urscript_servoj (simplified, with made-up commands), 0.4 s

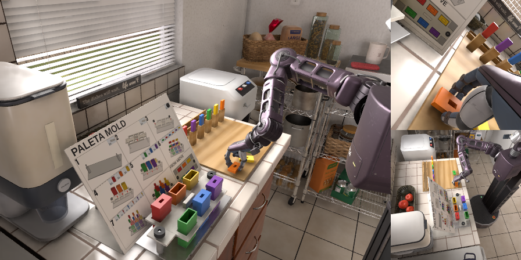R joints 102 40 -135 130 35 -75 128, 432 -154 27, 0 0 -100, 94 -33 0, 24, tips 13 20 104, 20 57 105, 5 57 105, -8 34 51, -17 33 46. Torso joints 728. Base. Camera 353 724 643, 22 -85 -48, -96 -27 3
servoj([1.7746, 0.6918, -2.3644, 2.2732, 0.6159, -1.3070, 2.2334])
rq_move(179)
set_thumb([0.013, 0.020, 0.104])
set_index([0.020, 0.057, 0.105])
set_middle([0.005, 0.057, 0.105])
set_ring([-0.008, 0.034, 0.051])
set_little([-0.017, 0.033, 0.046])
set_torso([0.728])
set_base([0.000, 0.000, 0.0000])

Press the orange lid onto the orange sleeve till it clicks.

servoj([1.9165, 0.6811, -2.3104, 2.3174, 0.7904, -1.3212, 2.1771])
rq_move(226)
set_thumb([0.016, 0.050, 0.092])
set_index([0.018, 0.040, 0.100])
set_middle([0.005, 0.043, 0.099])
set_ring([-0.008, 0.034, 0.048])
set_little([-0.017, 0.034, 0.043])
set_torso([0.729])
set_base([0.000, 0.000, -0.0005])
